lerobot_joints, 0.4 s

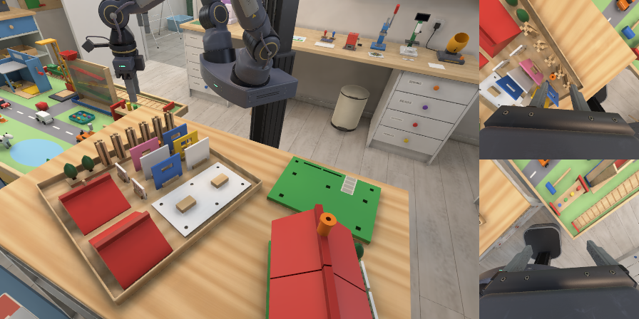R joints -9 6 -4 111 -21 67 14, 374 -243 1049, 0 0 -100, 0 -100 0, 110. L joints -3 36 0 84 -22 63 -8, 528 219 974, 0 0 -100, -37 -93 0, 44. Torso joints 527. Base. Camera 619 1011 1345, -40 -65 -65, -87 49 4
{"right_j1.pos": -8.7, "right_j2.pos": 5.6, "right_j3.pos": -3.9, "right_j4.pos": 110.7, "right_j5.pos": -21.3, "right_j6.pos": 67.0, "right_j7.pos": 13.8, "right_grip.pos": 100, "left_j1.pos": -3.2, "left_j2.pos": 35.5, "left_j3.pos": -0.4, "left_j4.pos": 84.4, "left_j5.pos": -22.1, "left_j6.pos": 63.0, "left_j7.pos": -7.9, "left_grip.pos": 40, "t1.pos": 526.5, "forward.pos": 0.0, "left.pos": 0.0, "turn_left.pos": 0.0}

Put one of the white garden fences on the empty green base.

{"right_j1.pos": -8.7, "right_j2.pos": 5.6, "right_j3.pos": -3.9, "right_j4.pos": 110.7, "right_j5.pos": -21.3, "right_j6.pos": 67.0, "right_j7.pos": 13.9, "right_grip.pos": 100, "left_j1.pos": 8.8, "left_j2.pos": 40.5, "left_j3.pos": 2.5, "left_j4.pos": 77.5, "left_j5.pos": -24.7, "left_j6.pos": 61.5, "left_j7.pos": -35.2, "left_grip.pos": 21, "t1.pos": 526.5, "forward.pos": -0.2, "left.pos": 0.1, "turn_left.pos": 0.0}
